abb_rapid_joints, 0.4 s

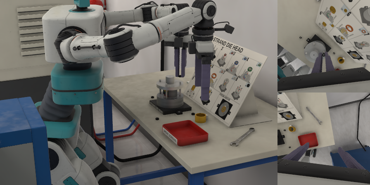R joints 110 57 -93 89 -79 103 -146, 479 -345 225, 0 0 -100, 0 -100 0, 128. L joints 92 23 -81 94 93 -100 141, 454 71 154, -1 0 -100, 94 -35 0, 12. Torso joints 285. Base. Camera 255 -1767 706, 1 95 -32, 100 -2 -2
T_ROB_R: MoveAbsJ [109.6,56.9,-93.2,89.5,-79.3,103.3,-146.4], vmax, fine, tool0;
T_ROB_R: g_MoveTo 128.0;
T_ROB_L: MoveAbsJ [91.6,23.2,-80.7,94.4,92.6,-99.9,141.4], vmax, fine, tool0;
T_ROB_L: g_MoveTo 12.3;
Set_torso [285.0];
Set_base [0.0,0.0,0.0];

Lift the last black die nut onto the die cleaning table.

T_ROB_R: MoveAbsJ [109.6,56.9,-93.1,89.4,-79.2,103.3,-146.4], vmax, fine, tool0;
T_ROB_L: MoveAbsJ [93.8,21.5,-79.1,103.3,96.6,-101.1,135.2], vmax, fine, tool0;
T_ROB_L: g_MoveTo 0.0;
Set_base [0.1,0.0,0.0];
